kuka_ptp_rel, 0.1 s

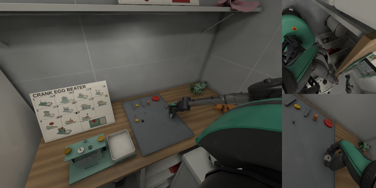R joints 56 80 -96 84 39 -26 73, 421 -554 896, -1 -1 -100, 88 -48 -1, 19, tips 16 28 124, 23 61 125, 6 63 126, -10 40 63, -22 39 57. L joints -24 19 12 78 96 -72 61, 275 231 834, 37 -91 18, -12 15 98, 96, tips 15 12 123, 21 -106 124, 4 -106 125, -13 -107 122, -28 -104 102. Torso joints 427. Base. Head -34 36. Camera 75 -49 1502, 67 -45 -59, -56 -83 0

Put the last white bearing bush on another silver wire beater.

R: PTP_REL {A1 -0.05, A2 0.28, A3 0.99, A4 3.87, A5 -2.30, A6 -3.46, A7 2.66}
R: GRIP(4.0)
R: SET_thumb({thumb_x -0.6, thumb_y 1.4, thumb_z -0.2})
R: SET_index({index_x -0.3, index_y -1.5, index_z -0.2})
R: SET_ring({ring_x 0.0, ring_y 0.0, ring_z -1.0})
L: PTP_REL {A1 0.06, A2 0.01, A3 -0.02, A4 -0.05, A5 -0.02, A6 0.00, A7 0.03}
